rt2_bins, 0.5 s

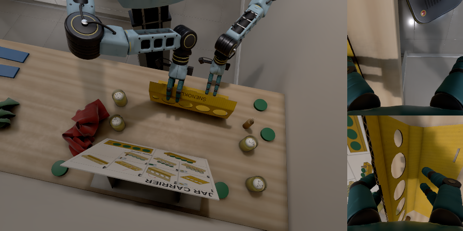R 412 -10 963, 41 -22 -88, -78 42 -47, 64, tips 19 -41 131, 19 40 131, -19 40 131, -19 -42 131. L 327 215 847, 7 -4 -100, -87 48 -7, 112, tips 19 95 113, 19 -96 112, -19 -96 112, -19 94 113. Base. Camera 780 -145 1648, -36 14 -92, 27 96 4

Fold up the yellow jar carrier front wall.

0 87 150 107 129 129 128 109 128 128 128 128 129 128 128 128 128 128 129 128 128 128 128 128 128 128 0 128 128 128 128 129 128 128 129 128 128 128 128 128 128 128
